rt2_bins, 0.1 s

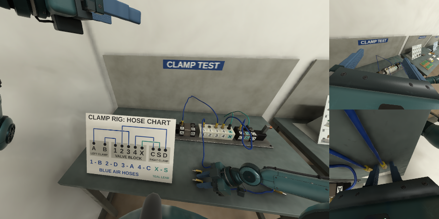R 320 -189 16, 23 66 -71, -94 33 0, 30. L 441 67 602, 67 -72 -18, -74 -68 -3, 110. Base. Camera 116 -7 577, 81 -7 -58, -9 -100 0

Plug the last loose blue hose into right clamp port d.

0 128 128 128 128 128 128 185 128 128 128 128 128 128 0 128 128 128
